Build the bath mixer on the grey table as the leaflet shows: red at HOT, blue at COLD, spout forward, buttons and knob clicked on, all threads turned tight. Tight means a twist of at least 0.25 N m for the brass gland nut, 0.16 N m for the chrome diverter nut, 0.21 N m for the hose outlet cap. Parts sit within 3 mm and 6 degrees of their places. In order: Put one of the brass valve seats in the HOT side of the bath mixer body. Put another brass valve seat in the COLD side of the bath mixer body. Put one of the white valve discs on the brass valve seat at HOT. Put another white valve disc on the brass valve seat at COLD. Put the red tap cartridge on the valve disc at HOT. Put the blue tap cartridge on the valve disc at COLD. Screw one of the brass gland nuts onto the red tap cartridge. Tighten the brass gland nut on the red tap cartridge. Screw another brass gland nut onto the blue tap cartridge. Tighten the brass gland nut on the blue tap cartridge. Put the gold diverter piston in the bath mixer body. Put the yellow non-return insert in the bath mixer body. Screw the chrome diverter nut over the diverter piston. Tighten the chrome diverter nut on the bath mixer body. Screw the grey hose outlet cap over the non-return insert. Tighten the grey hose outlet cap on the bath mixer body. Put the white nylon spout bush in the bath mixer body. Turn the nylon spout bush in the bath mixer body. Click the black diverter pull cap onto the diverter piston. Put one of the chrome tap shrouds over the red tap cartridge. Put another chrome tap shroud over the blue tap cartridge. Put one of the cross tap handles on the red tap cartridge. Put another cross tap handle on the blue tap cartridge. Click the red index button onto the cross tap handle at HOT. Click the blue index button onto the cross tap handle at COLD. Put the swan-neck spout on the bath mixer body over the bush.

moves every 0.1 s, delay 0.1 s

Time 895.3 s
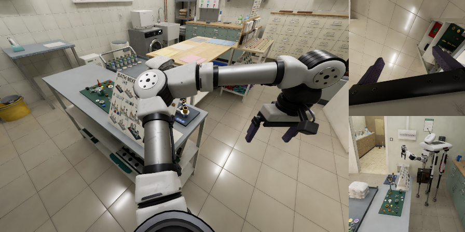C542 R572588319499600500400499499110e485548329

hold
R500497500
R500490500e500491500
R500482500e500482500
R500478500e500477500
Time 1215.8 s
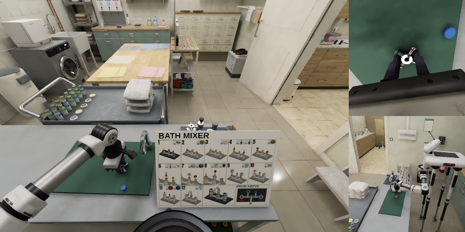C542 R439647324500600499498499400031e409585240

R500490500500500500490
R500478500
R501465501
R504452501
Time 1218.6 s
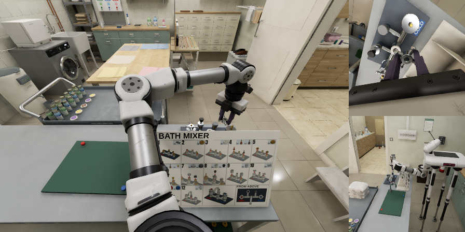C542 R557608361499600499568500426031e472550326

R529520510
R514517506
hold
R500502501500500500500
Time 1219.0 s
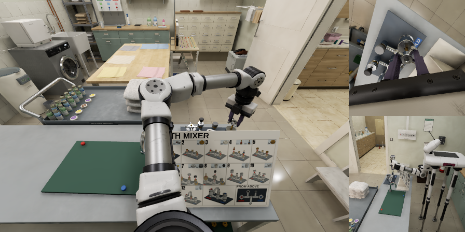C542 R569615365500600500569500427031e485555331

hold
hold
R500503500
R500506501
R500509500
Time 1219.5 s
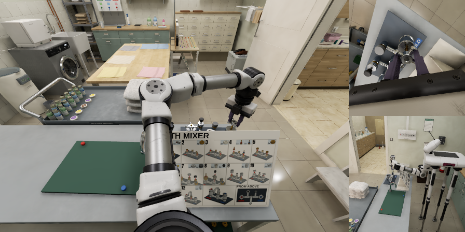C542 R568615365499600500569500427031e485555331

R499508500
R500505500
hold
hold
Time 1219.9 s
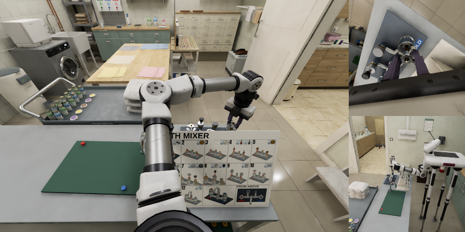C542 R568619365499600500569500427031e485557332

hold
R500503500
R500507500
R500510500
R500510500
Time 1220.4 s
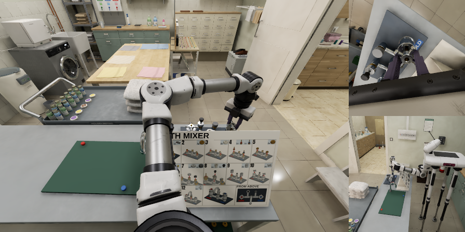C542 R568620365499600500569500427031e485557332

R500508500
R500506500
R500503500
hold
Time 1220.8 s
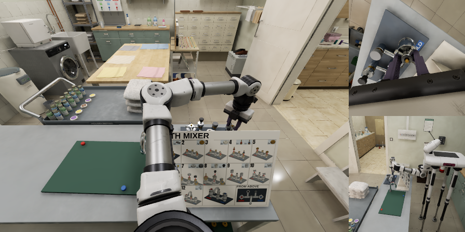C542 R568623365499600500569500427031e485559332

hold
R500500500500500500510
hold
hold
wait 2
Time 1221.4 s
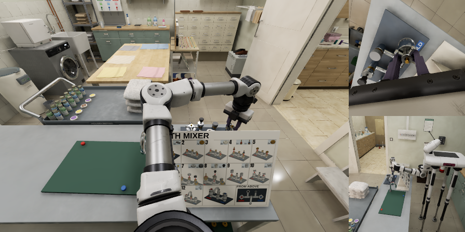C542 R568624365499600500569500427038e485559332

hold
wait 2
R500492500
R498482500
R493466501
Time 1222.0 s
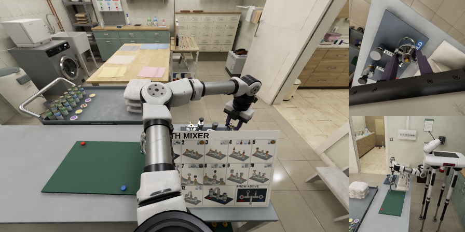C542 R568622365500600500569500427041e485559332

R484455501
R469454503
R453463504
R441479505
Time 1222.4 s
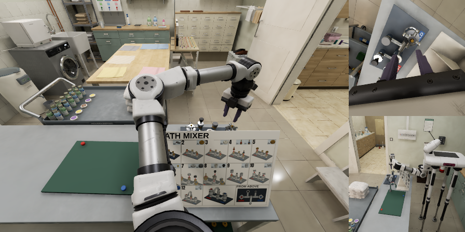C542 R559605366500600500569500427041e480551329

R436493505
R434504504500500501500
R434508504
R435510504
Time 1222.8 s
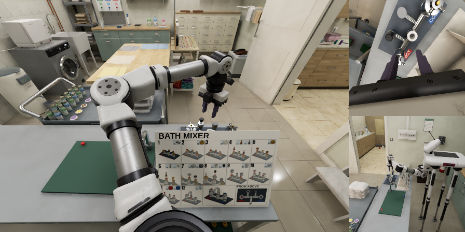C542 R534603367499600500569501427041e460549321

R435510504
R434510503
R434510502
R434511501
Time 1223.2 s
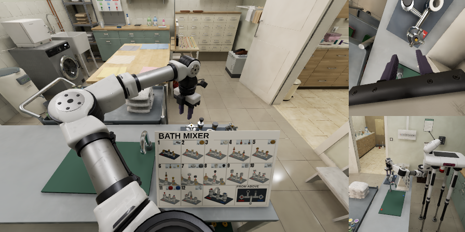C542 R507607368499600500569500427041e442552310

R434510501
R434510500
R434510499
R434511499
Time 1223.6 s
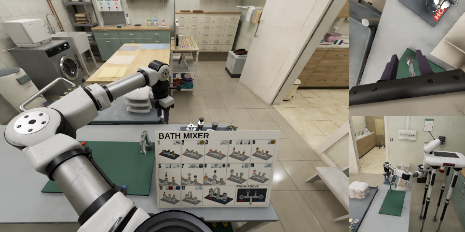C542 R480611368499600500569500427041e429556297

R435511498
R435510497
R434510496e484513475
R434510496
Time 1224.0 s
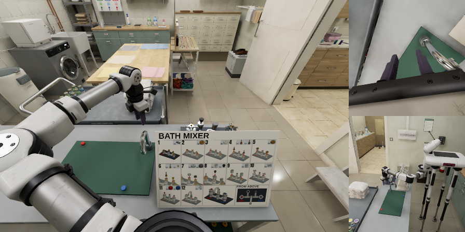C542 R454615367500600500569500427041e420560285

R434511495
R435510495
R435510494
R435510493
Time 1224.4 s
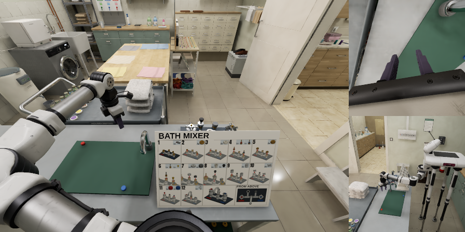C542 R427619365500600499569500427041e415564277

R434510492
R435511492
R435511492
R437512492
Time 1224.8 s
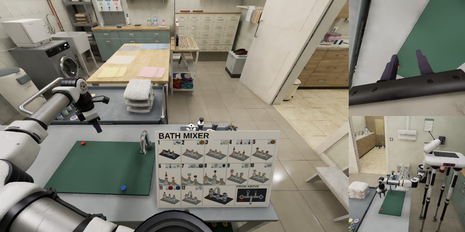C542 R401623361500600499569499427041e414568273

R441513492
R454514494
R469512496
R486508499
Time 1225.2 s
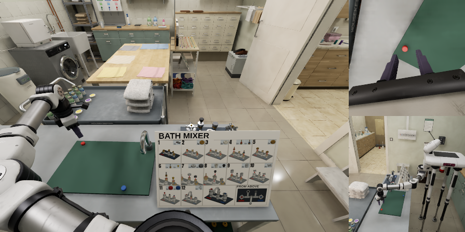C542 R379629358500600499569499427041e414571275

hold
hold
hold
hold
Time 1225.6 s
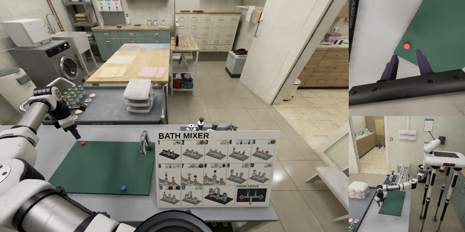C542 R377630358500600499569500427041e414573276

R499508500500500500493
R499517500
R499527500
R500529500
R500528500
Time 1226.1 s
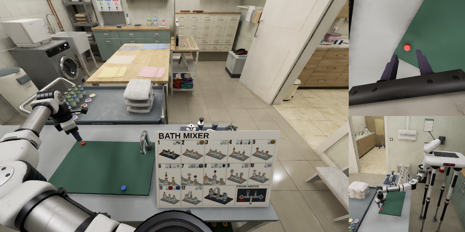C542 R377636358500600499569500427037e414576276

R500523500
R500518500
R500512500
R500507500
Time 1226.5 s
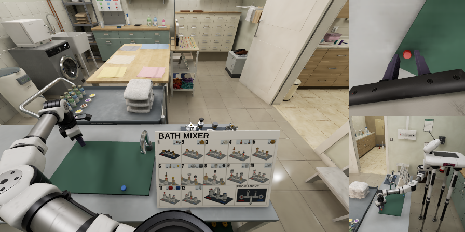C542 R377646358500600499569500427034e414580276

hold
hold
hold
R500500500500500500477
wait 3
